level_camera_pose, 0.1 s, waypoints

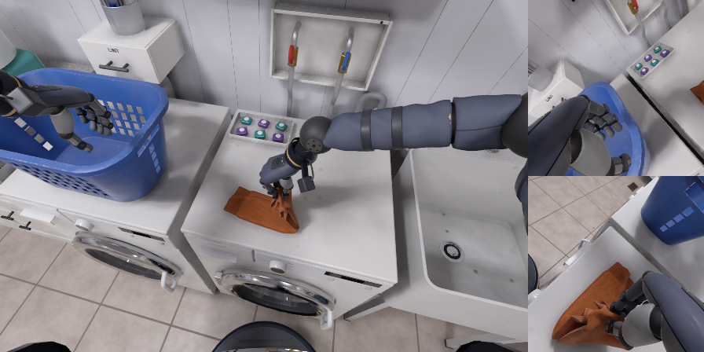R 43 566 350, 20 98 -4, -97 21 16, 1, tips 14 37 125, 20 53 126, 3 53 127, -13 48 122, -28 49 109. L -331 359 355, 0 100 0, -34 0 -94, 32, tips 15 -23 124, 21 -70 125, 4 -70 125, -12 -71 122, -27 -73 109. Base. Head 0 54. Camera 767, 0 81 59, 100 0 0
R511642338520598496403521516001t500500500i500500500m500500500r500500500l500500500 L417590339500600500466500406032t500500500i500500500m500500500r500500500l500500500 B500500500 E500500

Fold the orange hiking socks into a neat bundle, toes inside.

R506644337526596491409528529000t505534483i499480491m502488494l500501500 E497498
